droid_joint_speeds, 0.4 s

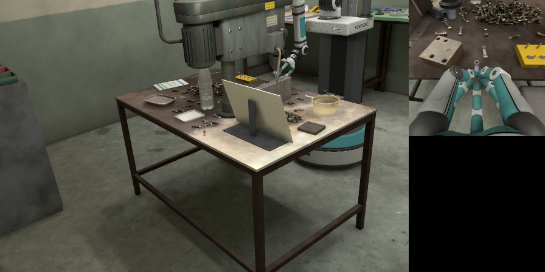R joints -4 58 131 4 -69 145, 578 24 32, 87 1 -50, -40 -59 -70, 7, tips 0 -13 145, 12 -3 146, 7 9 146, -6 8 147, -11 -3 147. Torso joints 659. Base. Camera 2238 1587 728, -51 -75 -42, -79 60 -9

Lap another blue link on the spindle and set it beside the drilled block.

[0.01, 0.02, -0.01, -0.01, -0.02, 0.01, 1.00, 0.000, 0.000, 0.000, 0.000, 0.000, 0.000, 0.000, 0.000, 0.000, 0.000, 0.000, 0.000, 0.000, 0.000, 0.000, 0.000, 0.000, 0.000, 0.000]
